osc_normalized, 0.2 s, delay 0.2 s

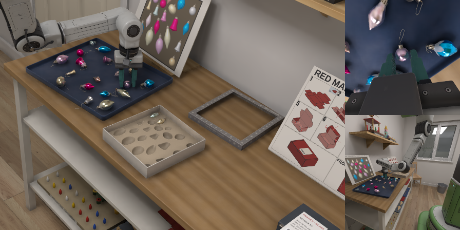R 743 -10 30, 0 0 -100, 85 -53 0, 32. Base. Camera -292 -1285 1087, 57 57 -59, 75 -66 9

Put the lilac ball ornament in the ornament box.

[0.001, 0.001, -0.003, 0.000, 0.000, 0.000, 0.46, 0.000, 0.000, 0.000]
